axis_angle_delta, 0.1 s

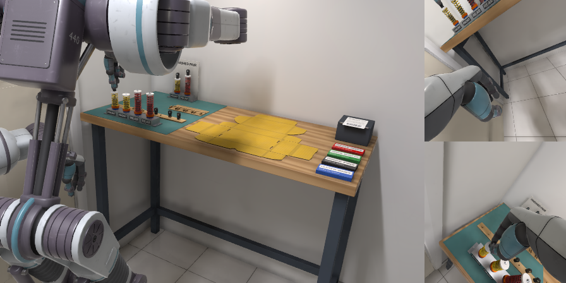R 631 170 980, -1 2 -100, 100 1 -1, 0, tips 22 46 152, 25 69 154, 9 55 80. L 274 169 689, 0 0 -100, -100 0 0, 20, tips 22 -38 153, 30 -78 154, 6 -78 154. Base. Camera -753 -479 1333, 92 16 -36, 19 -98 6

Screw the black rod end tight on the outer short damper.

right position: -0.1 0.1 0.0; rotation: -0.07 -0.02 -1.00 14.5; thumb: -0.1 0.0 0.0; index: 0.0 -0.1 0.0; middle: 0.0 0.0 0.0
left position: 0.0 0.0 0.0; rotation: -0.96 0.29 -0.02 0.1; gripper: 2.0; thumb: 0.0 0.0 0.0; index: 0.0 -0.1 0.0; middle: 0.0 0.0 0.0
base: 0.0 0.0 0.0
